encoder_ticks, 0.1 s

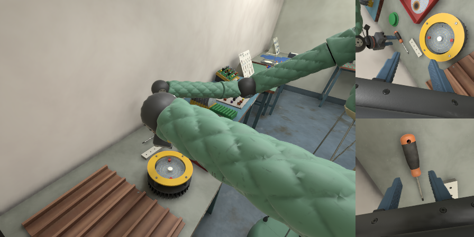R joints 42 24 -36 68 40 -94 150, 918 -293 78, 0 0 -100, -77 64 0, 51. L joints 77 40 -89 88 116 -57 -151, 850 83 303, -7 -66 -75, 8 74 -67, 55. Torso joints 885. Base. Camera 841 551 658, -2 -85 -53, -100 -3 9
2528,2325,1634,2825,2504,975,3754,51,2926,2508,1037,3053,3366,1400,333,55,885,0,0,2048

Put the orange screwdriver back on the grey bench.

2525,2351,1653,2881,2517,929,3762,51,2926,2508,1037,3052,3366,1400,332,55,885,0,0,2048
